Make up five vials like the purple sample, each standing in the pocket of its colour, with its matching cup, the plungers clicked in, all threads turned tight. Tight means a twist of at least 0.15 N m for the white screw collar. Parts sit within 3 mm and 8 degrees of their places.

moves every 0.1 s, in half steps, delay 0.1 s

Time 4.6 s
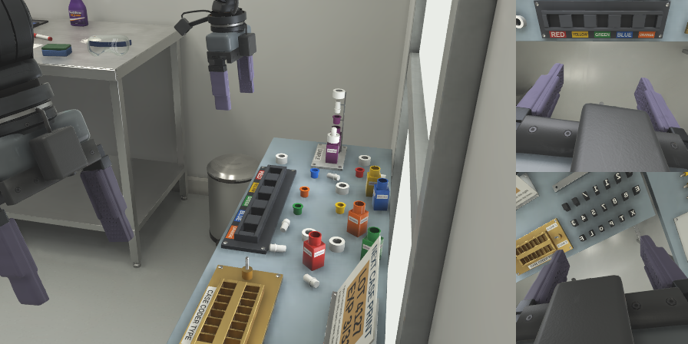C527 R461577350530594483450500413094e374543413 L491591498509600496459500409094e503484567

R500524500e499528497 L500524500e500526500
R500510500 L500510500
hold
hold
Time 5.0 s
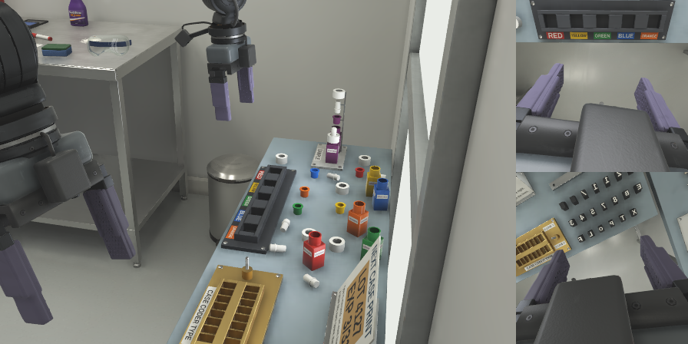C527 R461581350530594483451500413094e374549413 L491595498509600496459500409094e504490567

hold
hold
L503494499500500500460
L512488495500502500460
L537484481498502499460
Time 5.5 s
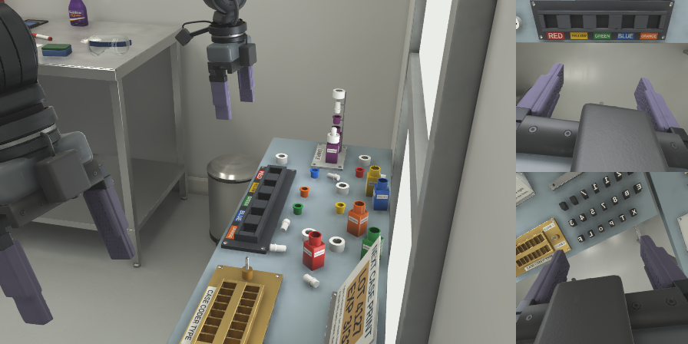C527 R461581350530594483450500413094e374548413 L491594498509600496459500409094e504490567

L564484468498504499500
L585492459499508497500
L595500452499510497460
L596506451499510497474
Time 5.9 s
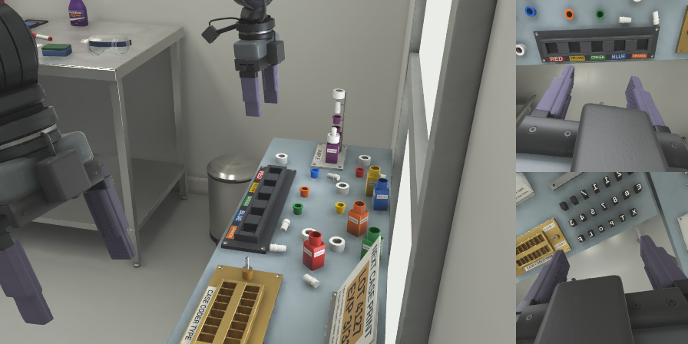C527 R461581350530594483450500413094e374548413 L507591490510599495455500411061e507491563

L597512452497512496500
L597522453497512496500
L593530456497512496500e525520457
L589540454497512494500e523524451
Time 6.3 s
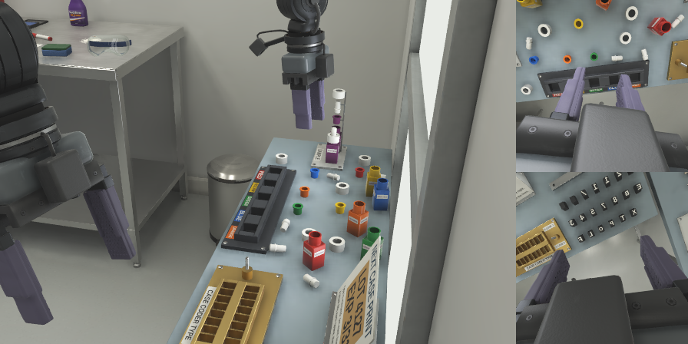C527 R461581350530594483450500413094e374548413 L531596479511599492446499416042e514497552

L585550459497512494500e519528451
L571566463497512496500
L559580470497510496500
L536592483498508495500
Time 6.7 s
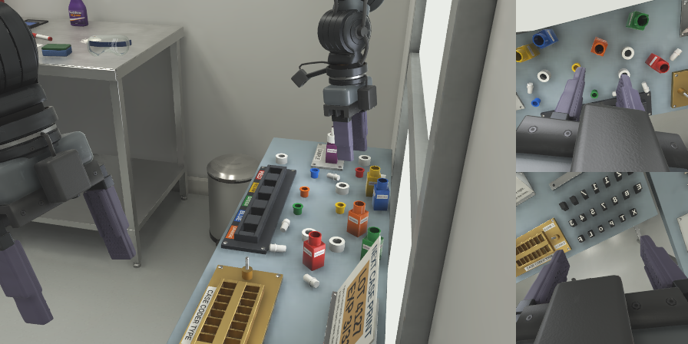C527 R461581350530594483450500413094e374548413 L546608471513598489440499420042e517502543

L516594495498506495500
L503574499499504497500
L498546499
L497522501
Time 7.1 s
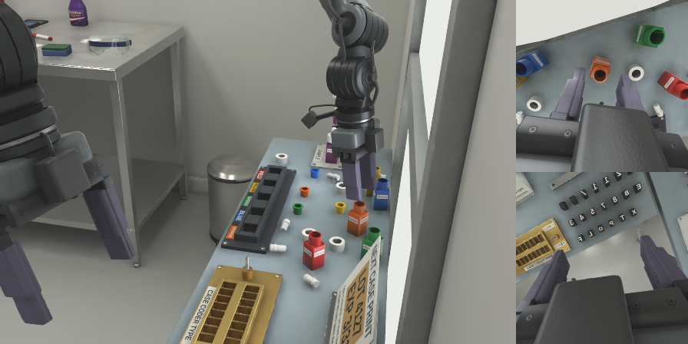C527 R461581350530594483450500413094e374548413 L550625469515598488436500423042e516511534

hold
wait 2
L500500500
hold
L500502500500508500500
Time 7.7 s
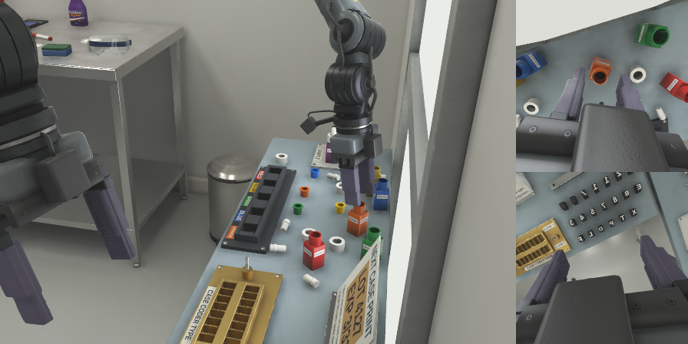C527 R461581350530594483450500413094e374548413 L549627469515598488436500423042e516513533

L500508500500522500500
L502520501500526500500
L502536501500516500500e502510479
L500544500500506500500
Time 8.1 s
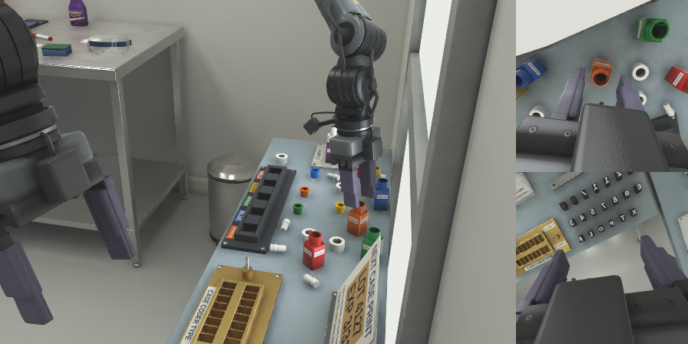C527 R461581350530594483450500413094e374549413 L550630469513598486426500433042e516514531

L501542498
L500532500
L499518502
L501508503
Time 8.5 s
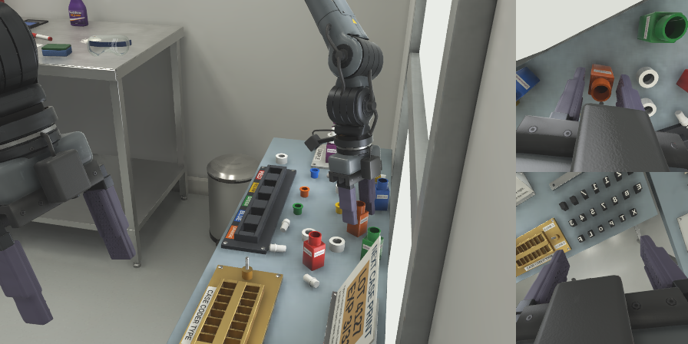C527 R461581350530594483450500413094e374549413 L550638469513598485425500434042e515517527

L500502500
hold
L500500500500500500479
hold
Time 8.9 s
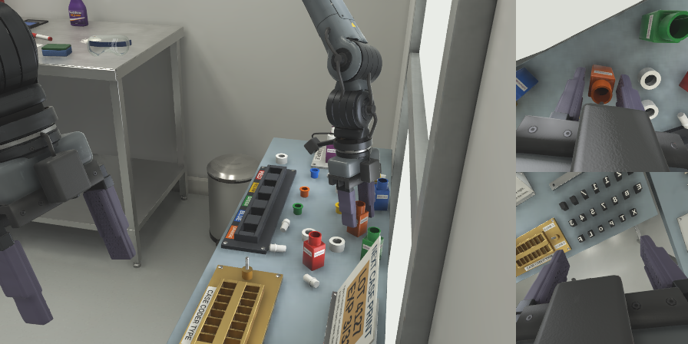C527 R461581350530594483450500413094e374549413 L550639469513598485425500433042e515518527

hold
hold
hold
hold
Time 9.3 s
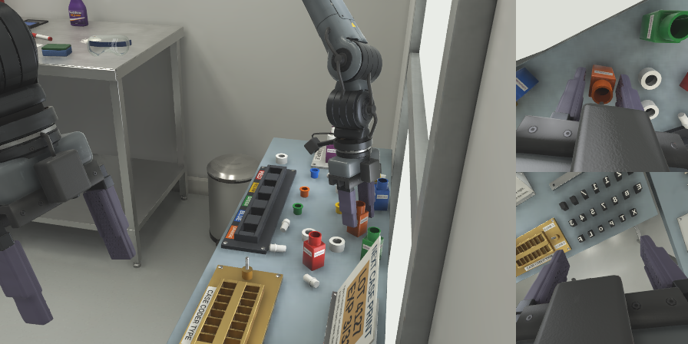C527 R461581350530594483450500413094e374549413 L550639470513598485425500433034e515518527

hold
hold
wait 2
L500486500500496500500
L498472499501490503500
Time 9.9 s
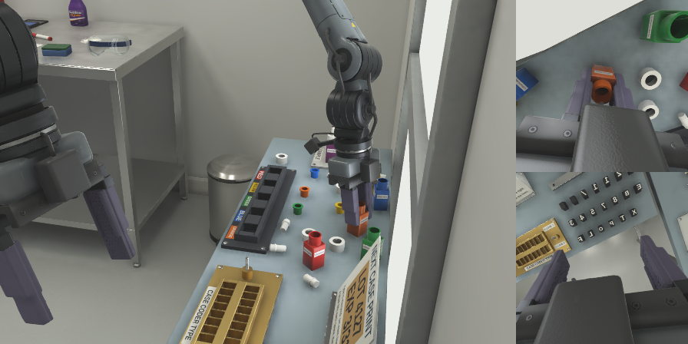C527 R461581350530594483450500413094e374549413 L550639470513598485426500433026e515518527

L489462499500476504500
L474458498501460507500
L449460498502438510500
L433466494503420511500e487508516
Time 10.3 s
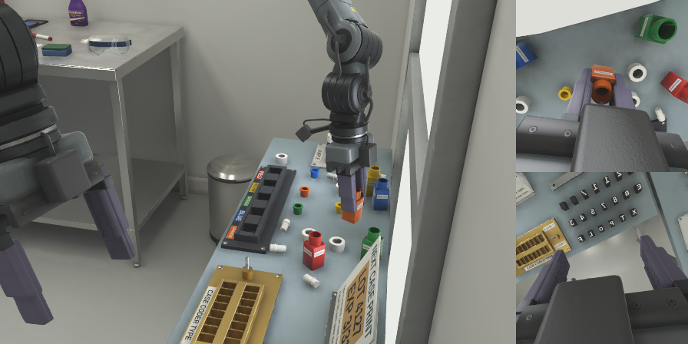C527 R461581350530594483450500413094e374549413 L545630469513599489444498417026e515515531

L426476495504412509500e484516505
L427484493505408507500e479526498
L429490494506406505500
L432494492505410503500e458550489
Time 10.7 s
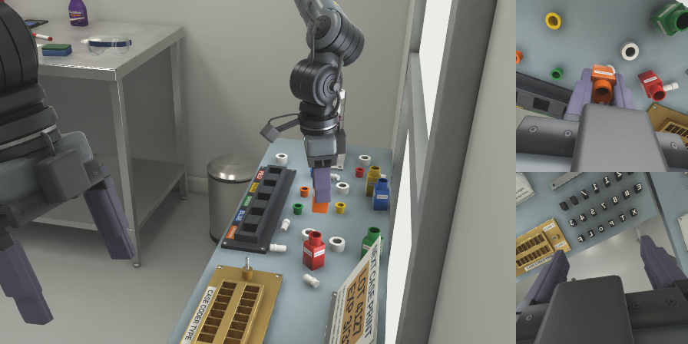C527 R461581350530594483450500413094e374548413 L527625468510600501518500402026e509521533

L447496493504430500500e443558493
L462498496503452499500e421566495
L469500495503460499500e398574492
L470502498504460497500e386574481
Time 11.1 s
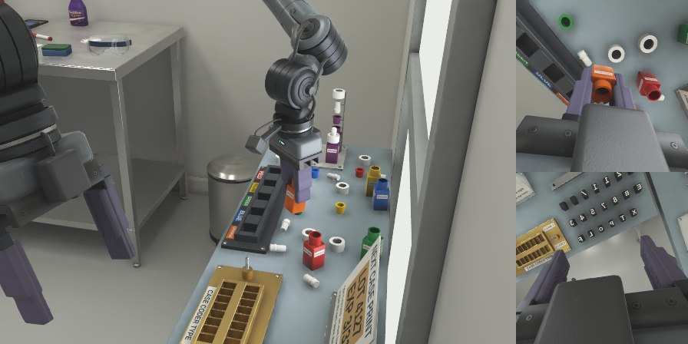C527 R461581350530594483450500413094e374548413 L519624466508599507554502416026e498531532

L462502496505452496500e371570471
L444502495505434494500e349560464
L428508496508424493500e358540478
L428516496509432491500e408514504
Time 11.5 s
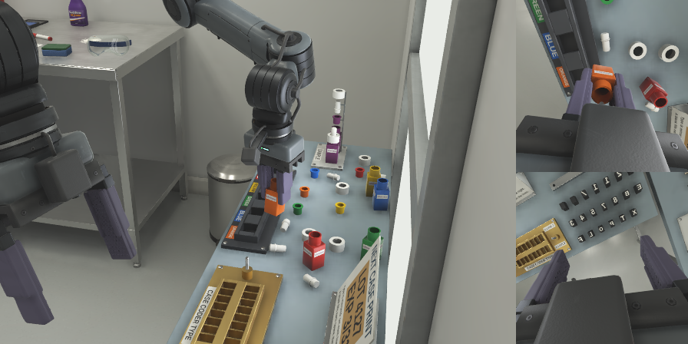C527 R461581350530594483450500413094e374548413 L505625466505599515588503453026e461548525

L445520494506450492500e459500519
L472522497501474494500e492498516
L492518498499492497500e506498510
L503508499
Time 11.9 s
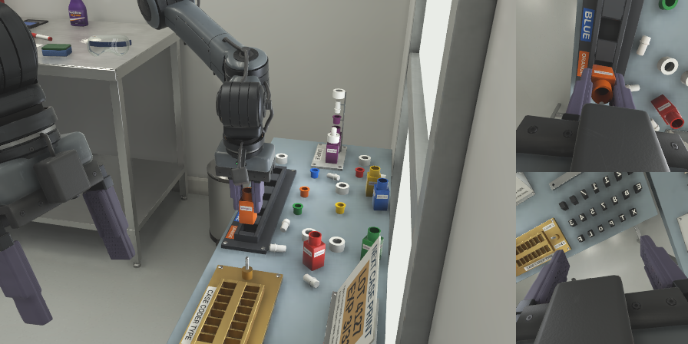C527 R461581350530594483450500413094e374549413 L497630465505598519597500476026e457548528

hold
hold
L500506500
L500510500
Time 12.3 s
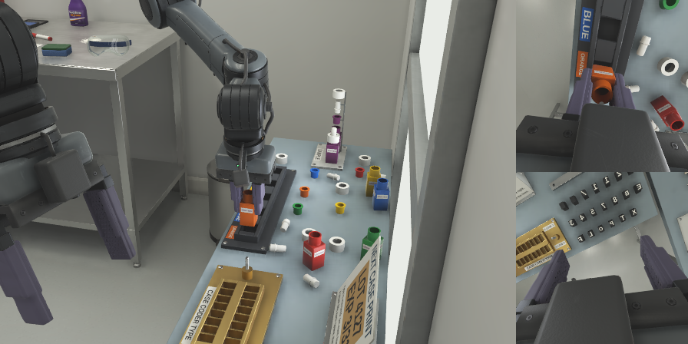C527 R461581350530594483450500413094e374548413 L497631465505598519597500476026e457548528

L501516503
L502522501e504500500
L502524501
L500522500
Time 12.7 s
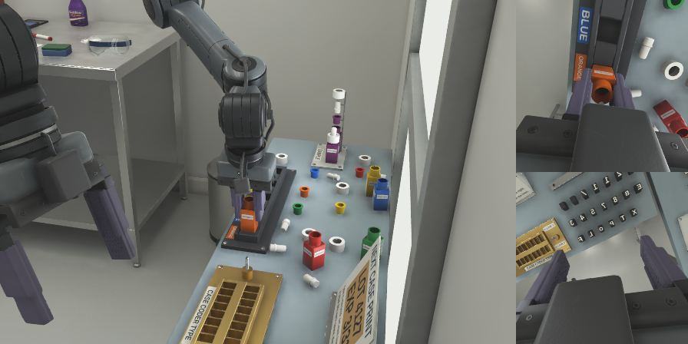C527 R461581350530594483450500413094e374549413 L498635465505598519597500476027e459548528

L502516501
L500508500
L498504499e492500498
Le492500498
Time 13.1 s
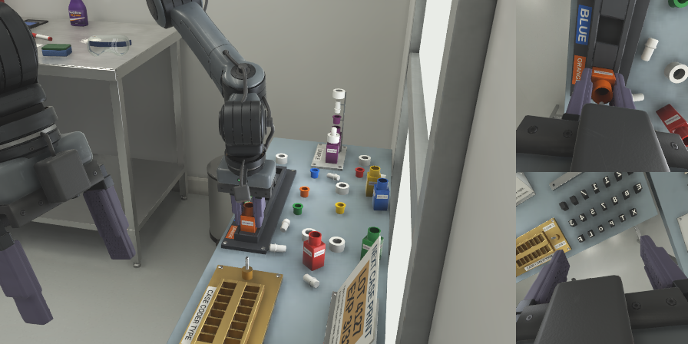C527 R461581350530594483450500413094e374549413 L498637466505598519597500476026e460548528

hold
hold
L500502500500500500511
hold
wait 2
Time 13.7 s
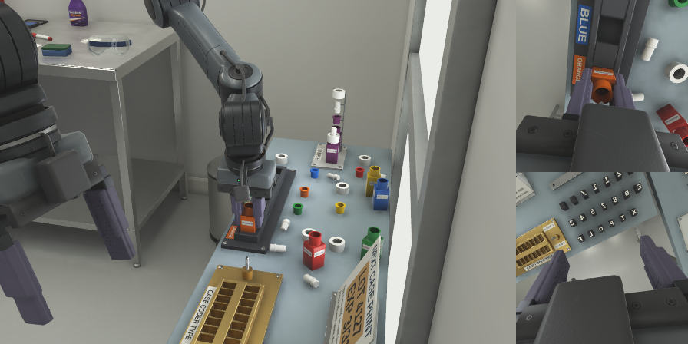C527 R461581350530594483450500413094e374548413 L498637465505598519597500476026e459548528

hold
hold
L500492500
L500480500
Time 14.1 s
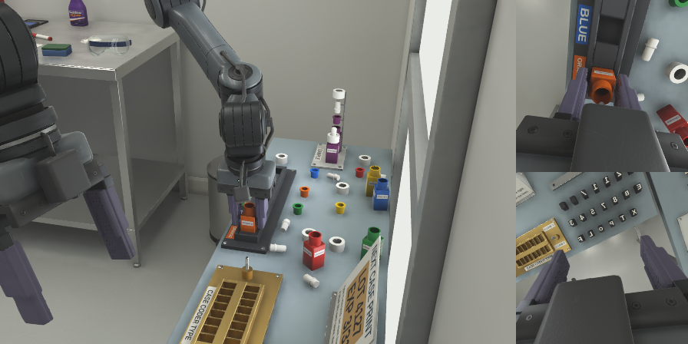C527 R461581350530594483450500413094e374548413 L498637465505598519597500476037e459548528

L500462500500498500504e467502503
L501442498500496500500e453502505
L510440489496488498500
L534454475493476496500
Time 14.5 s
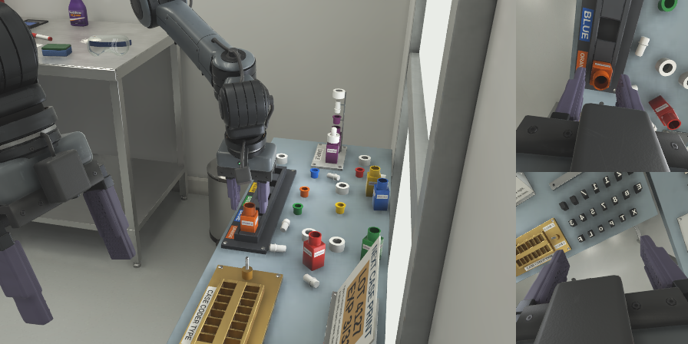C527 R461581350530594483450500413094e374548413 L499626465504598518598499480041e450548528

L555470459488460496500
L566482447486444497500
L573492441484436496500
L577500439483434498500e517508416
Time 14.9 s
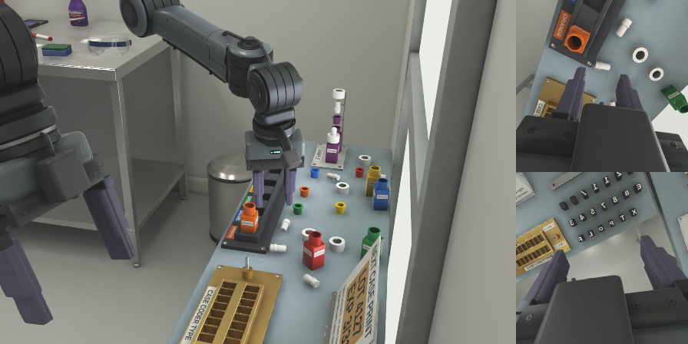C527 R461581350530594483450500413094e374548413 L510622456502599510599497514041e450550518

L569510446485442499500e519504415
L555522454489458499500e523498426
L537526472494474499500
L517524489498488499500
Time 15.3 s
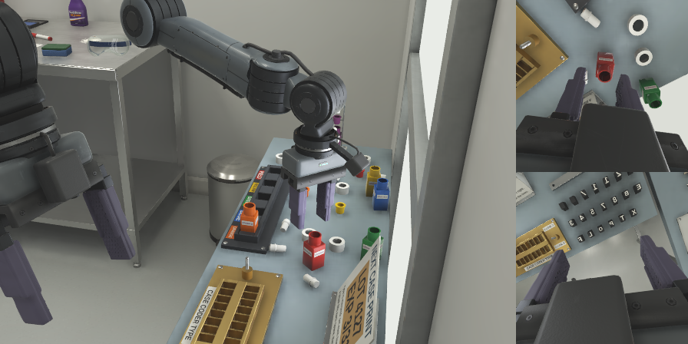C527 R461581350530594483450500413094e374548413 L525625444499600500585500552041e455551498

L503518499
hold
hold
hold
L502508501500498500500
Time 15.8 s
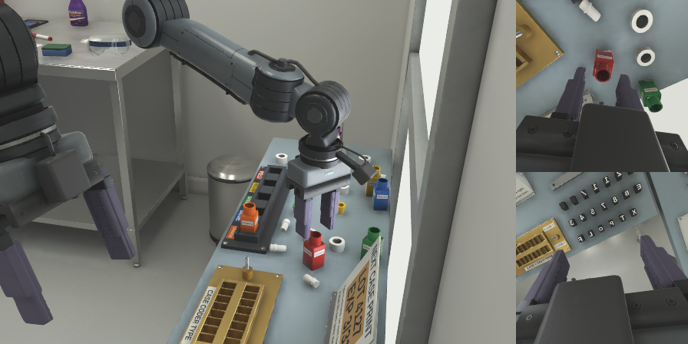C527 R461581350530594483450500413094e374548413 L526628444500600500585500553041e456550497

L502518501500494500500
L502530501
L500540500
L500538500
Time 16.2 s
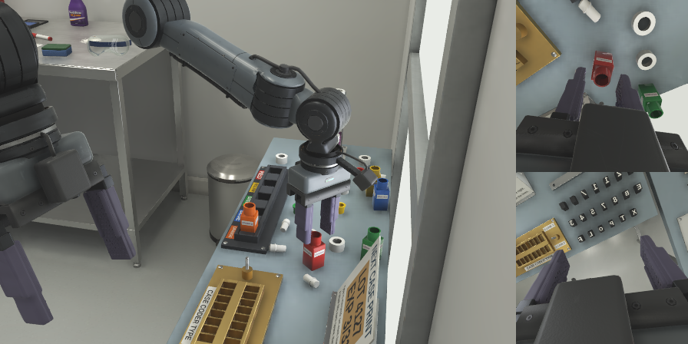C527 R461581350530594483450500413094e374548413 L526633444500600500583500555041e457550494

L500532500
L500522500
L500510500
hold
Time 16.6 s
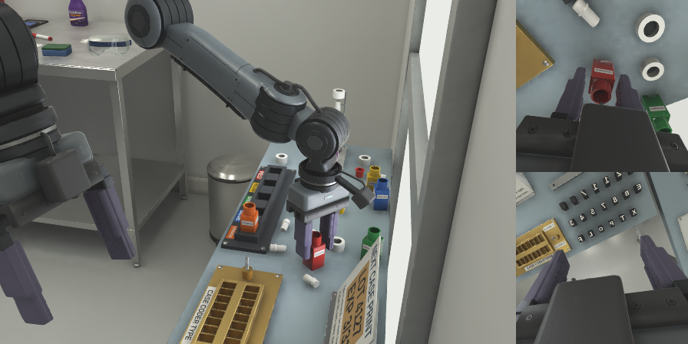C527 R461581350530594483450500413094e374548413 L526639444500600500583500555041e458550493

hold
L500500500500500500480
hold
L500502500
hold
L500500500
hold
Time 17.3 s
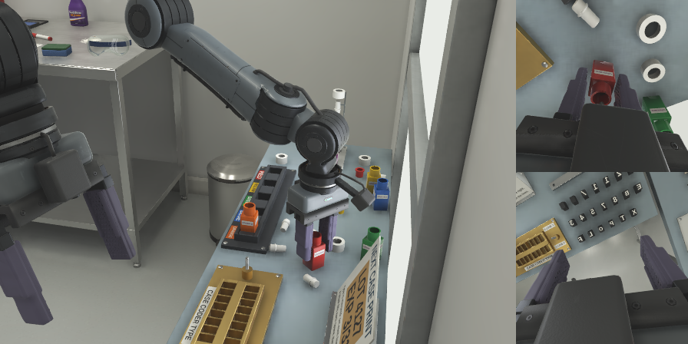C527 R461581350530594483450500413094e374548413 L526639444500600500583500555030e458550493

hold
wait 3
L500486500500504500500
L499472502500508500500
L497464514500518500500
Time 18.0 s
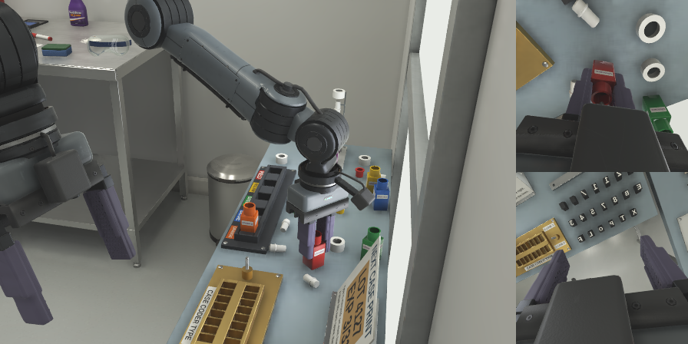C527 R461581350530594483450500413094e374548413 L526637444500600500584500554026e457550494

L494462533500530500500
L490464562500548500500
L485468585500566500500
L483476597500580500500
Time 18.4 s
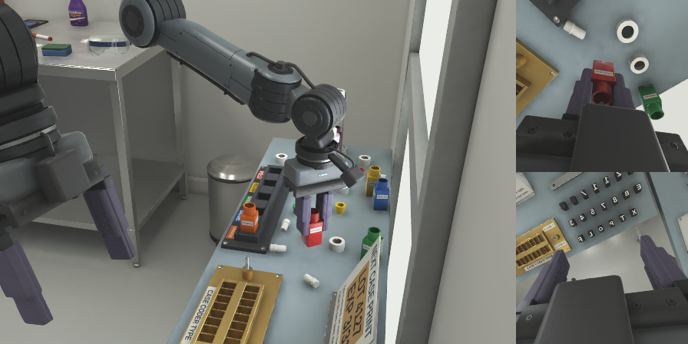C527 R461581350530594483450500413094e374548413 L525630452500600500594500533026e453551502

L482484599499588502500
L482488599501594503500e463494541
L482490599502598501500e471494539
L484494600500598500500e473494531
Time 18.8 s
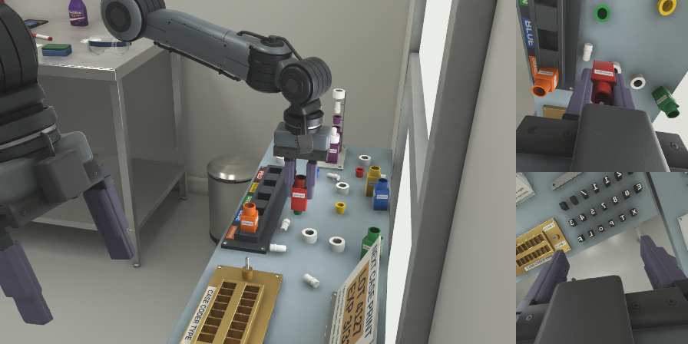C527 R461581350530594483450500413094e374548413 L520625473500600500594500467026e443550513

L480498598499598502500e479494527
L480500598500598500500
L484502600500594500500
L481504601502586501500
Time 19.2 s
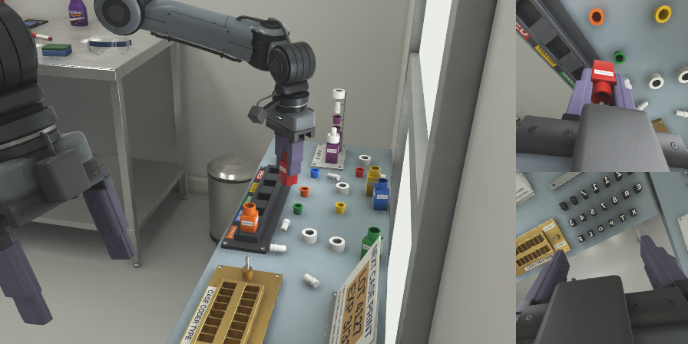C527 R461581350530594483450500413094e374548413 L516624498501600500538500407026e438548524

L481508596502578501500
L482514590499564502500
L487520577499548502500
L493522544500526500500
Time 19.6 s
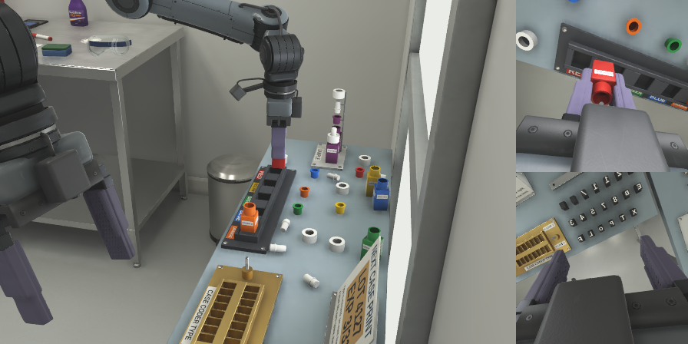C527 R461581350530594483450500413094e374548413 L512627519500600500484500401026e439542543

L497522514500508500500
L500514500
hold
hold
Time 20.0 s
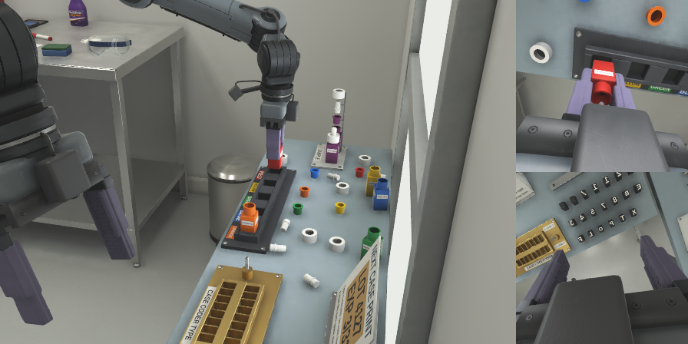C527 R461581350530594483450500413094e374548413 L512631523500600500476500403026e440540545

hold
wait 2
L500504500
L499510502
L499516502
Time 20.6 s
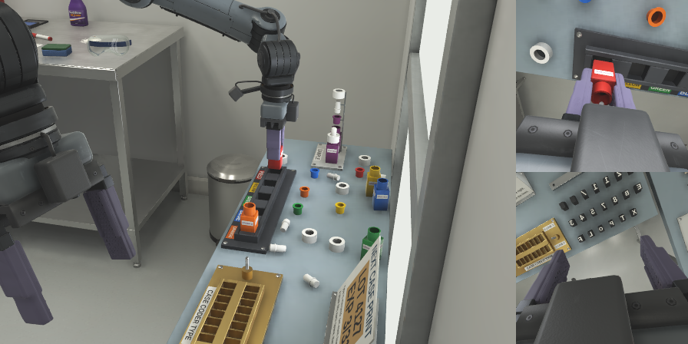C527 R461581350530594483450500413094e374548413 L512631523500600500477500403026e440540545

L499520502
L500522500
L502520501
L500516500
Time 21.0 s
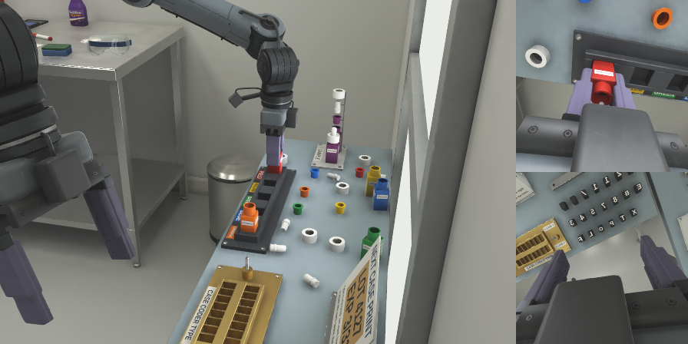C527 R461581350530594483450500413094e374548413 L511635523500600500476500403027e441540546

L500508500
L500504500
hold
hold
L500502500500500500511
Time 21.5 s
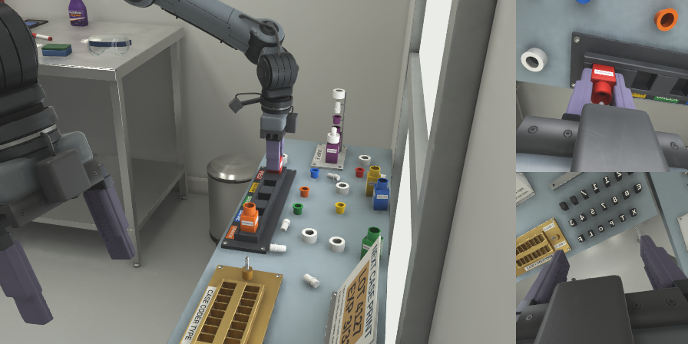C527 R461581350530594483450500413094e374548413 L512637523500600500476500403026e441540546

hold
hold
hold
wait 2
L500492500
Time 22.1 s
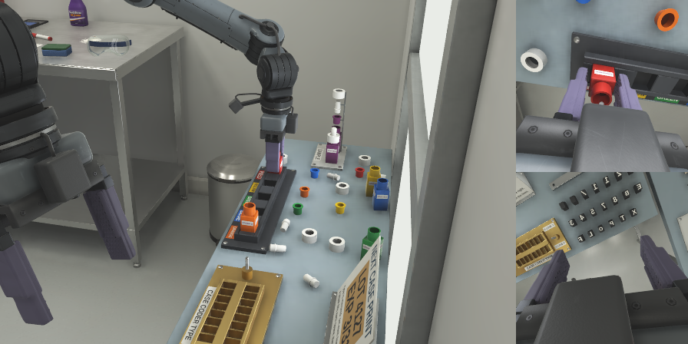C527 R461581350530594483450500413094e374548413 L511638523500600500476500403037e442540546

L500478500
L501458498
L504440497501500498500
L519440490500498496500
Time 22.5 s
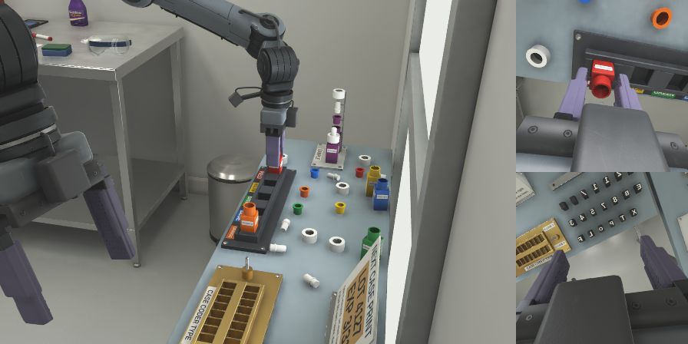C527 R461581350530594483450500413094e374548413 L512631523500600500476500403037e439540545

L542456477499496493500
L567470463499494488500
L582480455498492486500
L587488451499492481500
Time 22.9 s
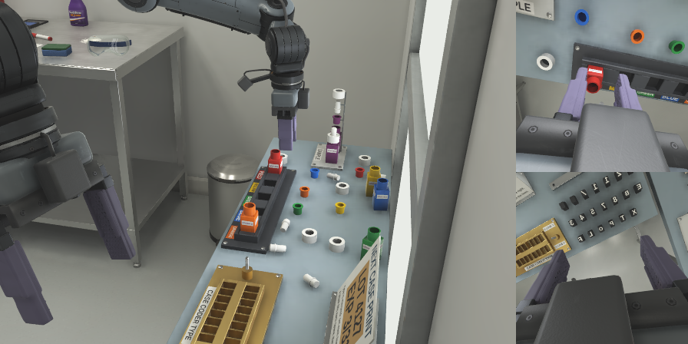C527 R461581350530594483450500413094e374548413 L520622518506600500479501402037e443542542

L589492451498490478500
L587494451496490478500
L589498450496490478500
L589502450498490478500
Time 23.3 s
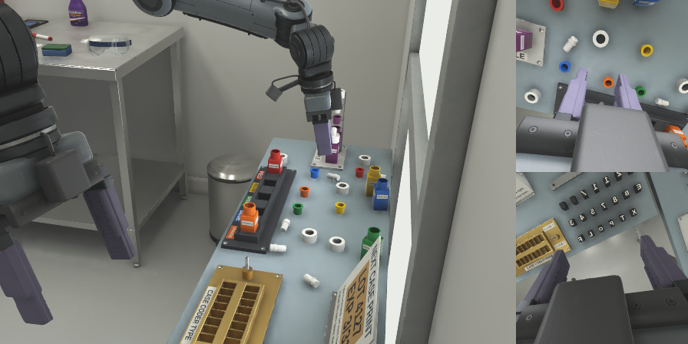C527 R461581350530594483450500413094e374548413 L542620506523597499488502401037e455544540

L589506450497490480500
L583512453496492482500
L573518459497496485500
L552522470498498490500
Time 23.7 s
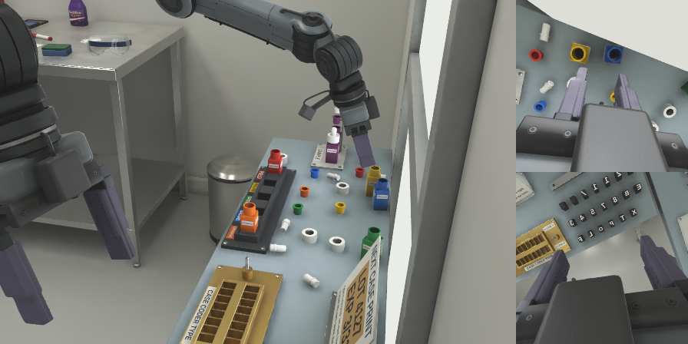C527 R461581350530594483450500413094e374548413 L559621497535594499494501400037e465544537

L524524488
L505520498
hold
hold
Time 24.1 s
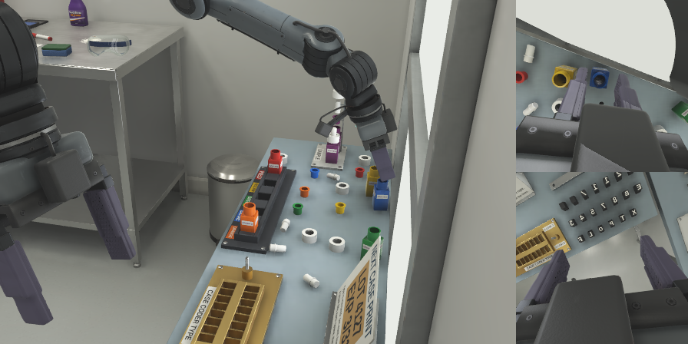C527 R461581350530594483450500413094e374548413 L566626493539592499495500400037e471544533

hold
hold
hold
L500508500
L500520500
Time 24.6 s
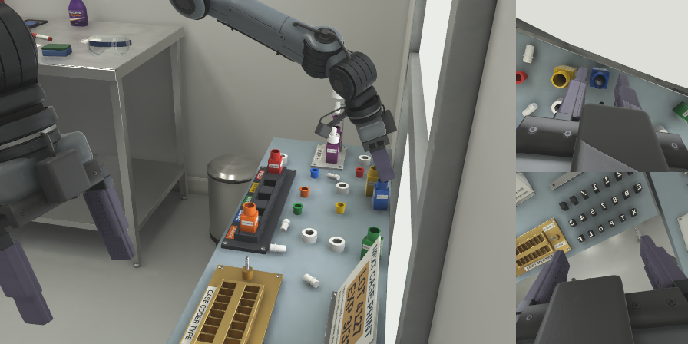C527 R461581350530594483450500413094e374548413 L566627493539592499495500400037e471544533

L500534500500498500500
L500542500
L498542499498498499500
L500536500
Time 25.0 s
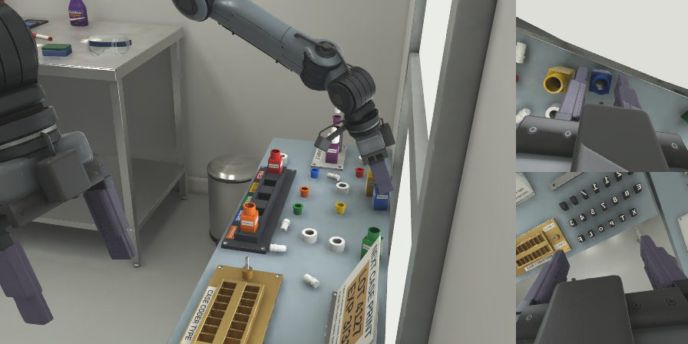C527 R461581350530594483450500413094e374548413 L566635493539592499496500400037e473544530

L500524500e512498495
L500512500
hold
hold
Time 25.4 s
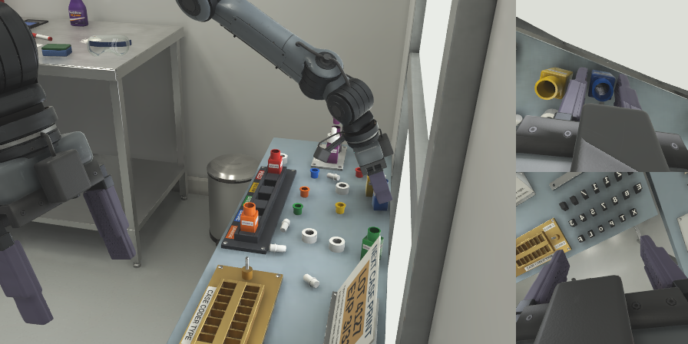C527 R461581350530594483450500413094e374548413 L566639493539592498497500400037e475544529

L500500500500500500484
L500500500
hold
hold
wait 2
